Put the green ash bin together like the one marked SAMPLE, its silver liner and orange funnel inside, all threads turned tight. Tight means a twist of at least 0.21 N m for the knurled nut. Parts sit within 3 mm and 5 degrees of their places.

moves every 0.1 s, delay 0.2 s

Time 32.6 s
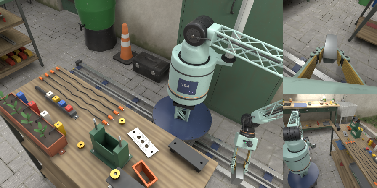C545 R660844417481577439404500529048e713671438

hold
R501487497499501499500
R503472493499503498500
R503458490499506496500
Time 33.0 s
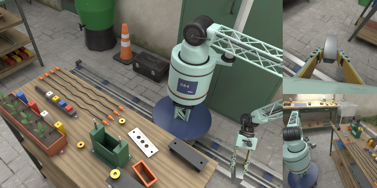C545 R660842416482576438405501530048e713670439

R504451487498509494500
R505447486496511492500
R504447486495513490500
R504447485495514489500
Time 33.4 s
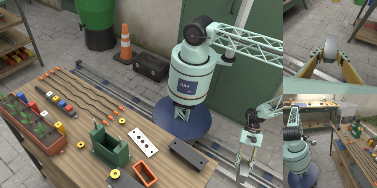C545 R662824412482577439408509539048e711653436

R504447484495514489500
R503448485494514490500
R503448485494514490500
R503447484494514489500
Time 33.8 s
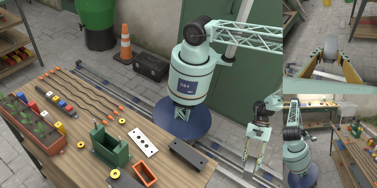C545 R663801405482576438422527556048e705627435

R502447484495514489500
R501448484495513489500
R501448483494513489500
R501448483494514489500
